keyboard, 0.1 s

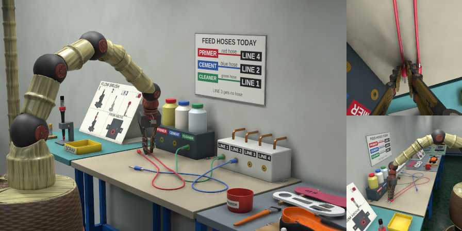R -116 593 2450, -7 97 25, -96 0 -28, 14. Base. Camera 617, 0 18 98, 100 1 0

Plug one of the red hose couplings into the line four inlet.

> d1 r11 x14
